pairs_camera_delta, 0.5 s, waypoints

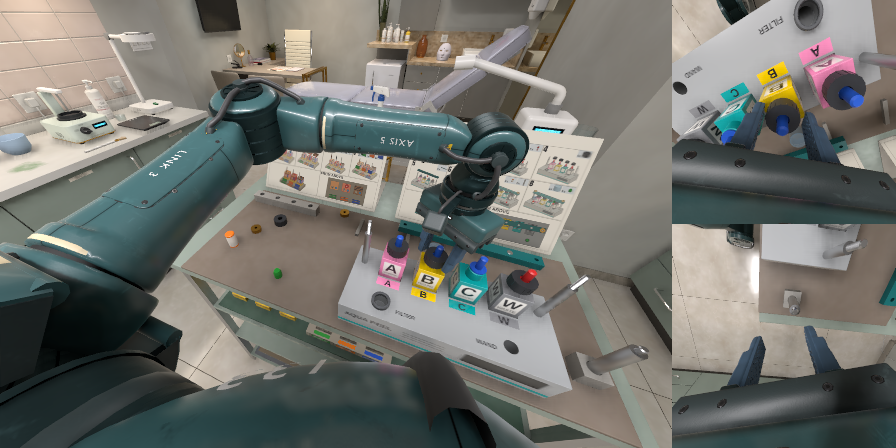R 444 124 240, 0 73 69, 3 -69 73, 49. L 185 57 413, 0 73 68, -49 -60 63, 47. Base. Camera 480, 0 -73 -68

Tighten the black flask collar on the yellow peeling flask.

R: position x=+0 y=+0 z=+0 | L: position x=+0 y=+0 z=-1 rotation rx=+0.1 ry=-31.8 rz=-29.7 grip=-18 | base forward=+0 left=+0 turn_left=+0.0
